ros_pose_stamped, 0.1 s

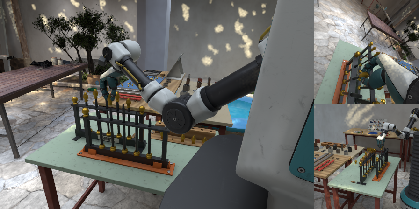R 626 -238 319, -1 0 -100, 100 -4 -1, 16, tips 15 29 124, 24 58 126, 6 61 125, -10 43 56, -22 41 51. Base. Camera 57 250 585, 51 -77 -38, -82 -57 4
pose: {position: {x: 0.6263, y: -0.2377, z: 0.3191}, orientation: {x: -0.721, y: -0.693, z: 0.002, w: 0.003}}
gripper: {position: 0.0160}
thumb: {thumb_x: 0.0150, thumb_y: 0.0287, thumb_z: 0.1245}
index: {index_x: 0.0238, index_y: 0.0584, index_z: 0.1259}
middle: {middle_x: 0.0064, middle_y: 0.0610, middle_z: 0.1254}
ring: {ring_x: -0.0101, ring_y: 0.0433, ring_z: 0.0559}
little: {little_x: -0.0219, little_y: 0.0414, little_z: 0.0510}
base: {forward: 0.0000, left: 0.0000, turn_left: 0.000}

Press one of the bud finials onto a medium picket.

pose: {position: {x: 0.6249, y: -0.2365, z: 0.3124}, orientation: {x: -0.720, y: -0.693, z: 0.006, w: 0.012}}
gripper: {position: 0.0011}
thumb: {thumb_x: 0.0170, thumb_y: 0.0536, thumb_z: 0.1155}
index: {index_x: 0.0215, index_y: 0.0459, index_z: 0.1213}
middle: {middle_x: 0.0056, middle_y: 0.0489, middle_z: 0.1202}
ring: {ring_x: -0.0103, ring_y: 0.0431, ring_z: 0.0555}
little: {little_x: -0.0212, little_y: 0.0406, little_z: 0.0518}
base: {forward: 0.0002, left: -0.0001, turn_left: 0.000}
